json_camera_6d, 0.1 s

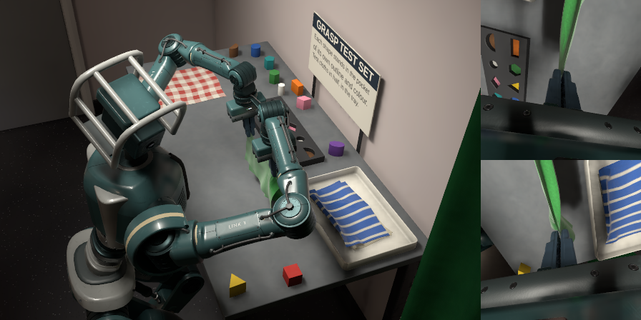R 99 32 1548, 10 72 68, 94 -29 17, 3. L 29 -86 1687, 11 73 68, -93 31 -18, 3. Base. Camera 1247, 0 -75 -66
{"right": {"position": [0.099, 0.032, 1.548], "rotation": [-0.322, -0.627, 0.709, 0.942, -0.288, 0.174], "gripper": 0.003}, "left": {"position": [0.029, -0.086, 1.687], "rotation": [0.344, 0.614, -0.710, -0.933, 0.310, -0.184], "gripper": 0.003}, "base": [0.000, 0.000, 0.000]}

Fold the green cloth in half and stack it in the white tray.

{"right": {"position": [0.137, 0.039, 1.539], "rotation": [-0.321, -0.625, 0.711, 0.934, -0.335, 0.127], "gripper": 0.005}, "left": {"position": [0.066, -0.079, 1.678], "rotation": [0.344, 0.614, -0.710, -0.923, 0.360, -0.136], "gripper": 0.005}, "base": [0.000, 0.000, 0.000]}
